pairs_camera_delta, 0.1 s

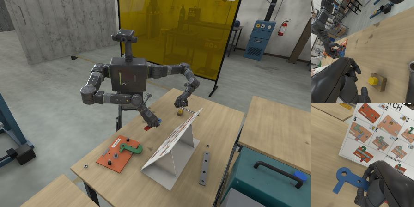R -13 151 1129, 9 71 69, 76 40 -51, 11, tips 18 28 107, 17 64 108, 6 44 63, -10 42 57, -21 41 51. L 212 37 1315, 5 96 29, 94 -14 31, 23, tips 16 -21 106, 17 -73 108, 6 -44 74, -10 -40 66, -21 -39 59. Base. Camera 818, 6 -83 -56

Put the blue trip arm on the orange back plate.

R: position x=-35 y=+2 z=-31 rotation rx=-1.2 ry=+7.4 rz=+5.9 grip=-11 thumb thumb_x=+1 thumb_y=+16 thumb_z=-8 index index_x=+4 index_y=-17 index_z=-10 middle middle_x=+0 middle_y=+0 middle_z=+0 ring ring_x=+0 ring_y=+0 ring_z=+0 little little_x=+0 little_y=+0 little_z=+0 | L: position x=+0 y=+0 z=+0 rotation rx=-0.1 ry=+0.0 rz=-0.1 grip=+1 thumb thumb_x=+0 thumb_y=+0 thumb_z=+0 index index_x=-1 index_y=+0 index_z=+1 middle middle_x=+0 middle_y=+0 middle_z=+0 ring ring_x=+0 ring_y=+0 ring_z=-1 little little_x=+0 little_y=+0 little_z=+0 | base forward=+0 left=+0 turn_left=+0.0
